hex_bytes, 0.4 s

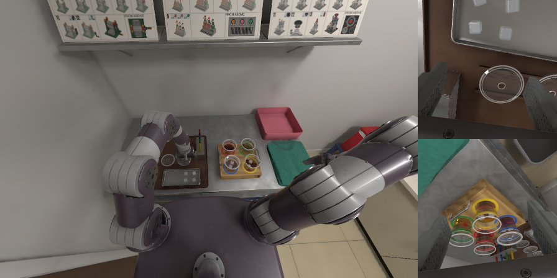R 456 624 265, -32 93 17, -49 -1 -87, 94. L -134 792 411, 1 100 0, -100 1 -5, 94. Base. Camera 932, 0 81 59, 100 0 0

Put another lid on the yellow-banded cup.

800800800800800800000782CAA9358017F8772000800800800
